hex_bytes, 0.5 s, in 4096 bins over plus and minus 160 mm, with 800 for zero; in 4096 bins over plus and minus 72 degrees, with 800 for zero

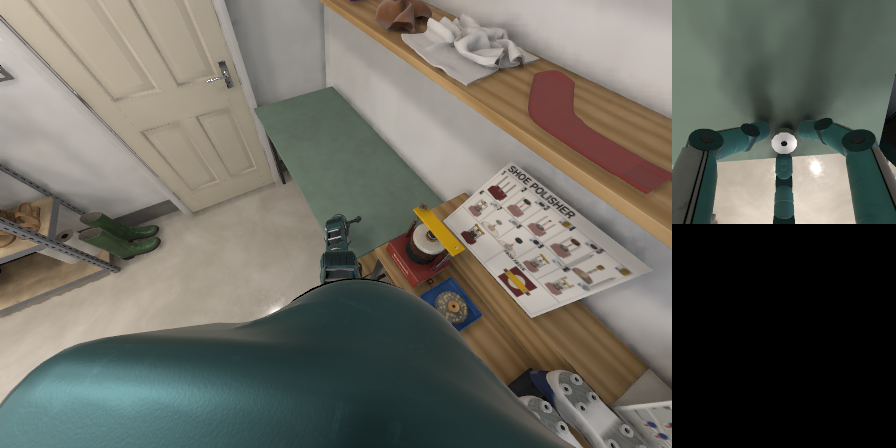R 10 912 463, 0 100 0, -13 0 -99, 34, tips 0 -25 152, 22 13 152, -22 13 153. Camera 929, 0 86 51, 100 0 0

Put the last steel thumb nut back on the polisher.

80180C80C800800800C7280081E8027EA7FA80481A7F6806
